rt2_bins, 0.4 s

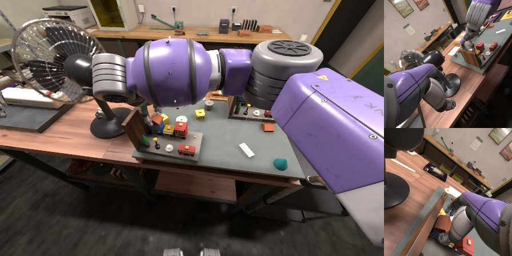R 475 134 152, 2 -2 -100, 98 -20 2, 55, tips 15 12 124, 24 82 125, 6 81 125, -10 41 63. L 331 431 283, 0 0 -100, -87 49 0, 29, tips 15 -24 124, 24 -68 125, 6 -70 125, -10 -40 66. Base. Head 0 49. Camera 141 0 465, 66 0 -75, 0 -100 0

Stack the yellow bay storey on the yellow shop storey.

0 140 109 141 128 128 139 109 128 128 128 128 128 128 128 128 128 128 127 129 128 128 128 128 128 128 177 128 128 128 128 128 128 128 128 128 128 128 128 128 128 128 128 128
